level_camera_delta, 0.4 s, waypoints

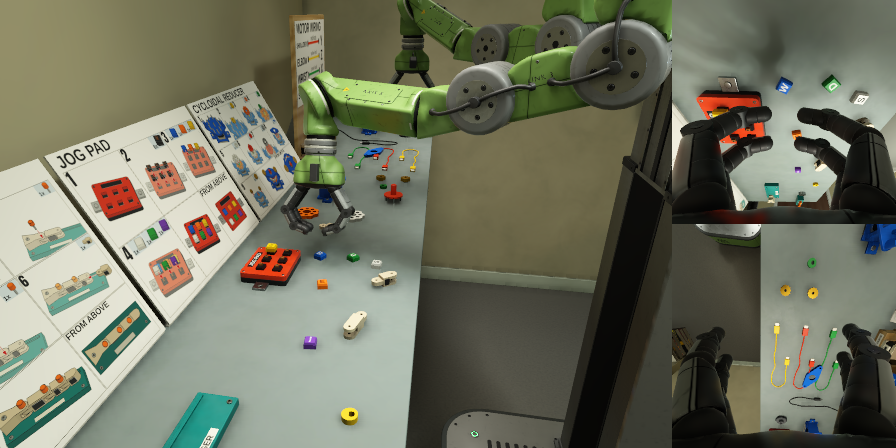R 203 240 1386, 0 100 0, -100 0 8, 126, tips 18 -74 147, 18 74 147, -18 74 147, -18 -74 147. L -38 385 846, -5 97 -25, 98 0 -19, 24, tips 18 20 130, 18 -20 131, -18 -20 131, -18 20 131. Base. Camera 445, 0 40 92, 100 1 0

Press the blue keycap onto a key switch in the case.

R500500500500500500500i500500500m500500500 L512515503500430500499t500500500i500500500m500500500r500500500
